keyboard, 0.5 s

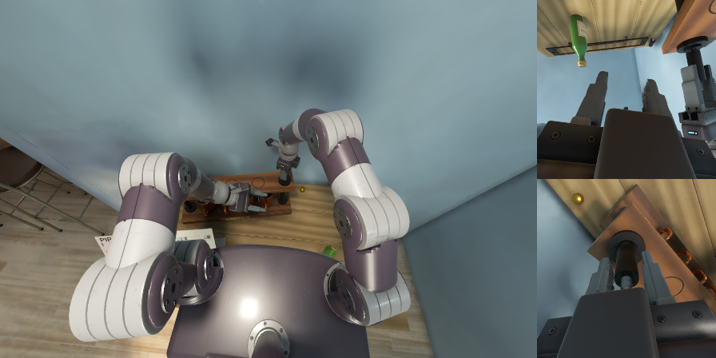R 74 687 474, 1 100 0, -47 1 -88, 38. L -24 665 326, 76 64 12, 9 -29 95, 46. Base. Camera 974, 0 84 54, 100 0 0

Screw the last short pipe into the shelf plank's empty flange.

R> d20 r52 s7 i1 q1
